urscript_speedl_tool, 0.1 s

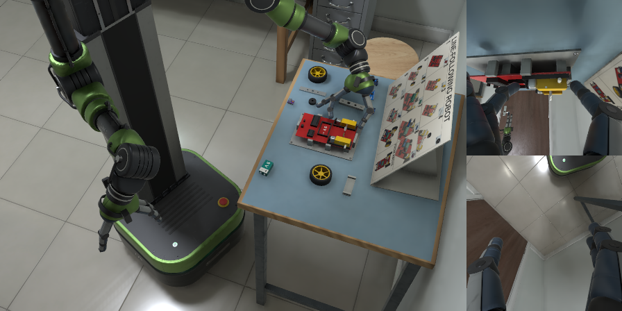R -304 1078 596, 0 100 0, 82 0 58, 126, tips 0 -75 146, 12 74 147, -12 74 147. L 296 1212 1045, -34 68 -64, 85 -7 -53, 107, tips 0 49 146, 12 -104 128, -12 -46 147. Base. Camera 2059, -4 80 60, 100 5 0

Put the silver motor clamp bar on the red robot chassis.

speedl(in_tool([0.000, 0.000, 0.000, 0.00, 0.00, 0.00]), a=5) # right
rq_move(0) # right
set_thumb([0.000, 0.000, 0.000]) # right
set_index([0.000, 0.000, 0.000]) # right
set_middle([0.000, 0.000, 0.000]) # right
speedl(in_tool([-0.034, 0.001, -0.066, 0.02, 0.03, 0.04]), a=5) # left
rq_move(39) # left
set_thumb([0.000, 0.000, 0.000]) # left
set_index([0.000, 0.000, 0.000]) # left
set_middle([0.000, 0.000, 0.000]) # left
set_base([0.000, 0.000, 0.00])
